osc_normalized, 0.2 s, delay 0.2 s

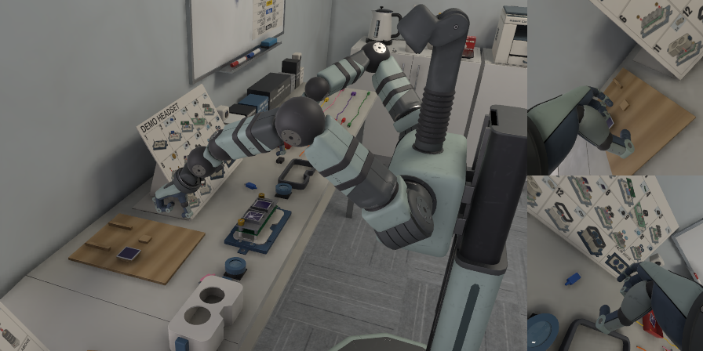R 516 -205 114, 5 -2 -100, 97 -22 5, 32, tips 13 8 92, 13 70 92, 5 36 62, -9 34 55. L 613 211 100, 0 -2 -100, -100 -1 0, 32, tips 13 -8 92, 13 -70 92, 6 -36 62, -8 -33 56. Base. Camera 46 1076 752, 31 -83 -47, -93 -37 3

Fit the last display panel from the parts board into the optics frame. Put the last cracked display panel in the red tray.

[-0.061, 0.282, 0.001, 0.005, 0.025, 0.072, 0.19, 0.000, 0.000, 0.000, 0.000, 0.000, 0.000, 0.000, 0.000, 0.000, 0.000, 0.000, 0.000, 0.145, 0.184, -0.042, 0.000, 0.000, 0.000, 0.21, 0.000, 0.000, 0.000, 0.000, 0.000, 0.000, 0.000, 0.000, 0.000, 0.000, 0.000, 0.000, 0.000, 0.000, 0.000]
